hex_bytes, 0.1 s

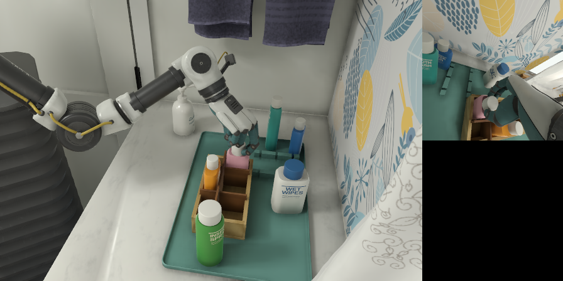R 71 548 669, 0 100 1, 82 0 -57, 27, tips 15 25 124, 24 67 125, 6 67 125, -10 43 56, -22 42 51. Base. Camera 674, 0 62 78, 100 -1 0

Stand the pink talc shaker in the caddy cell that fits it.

800800800800800800B397F37E4800801827800800827800800800800800800800800800800
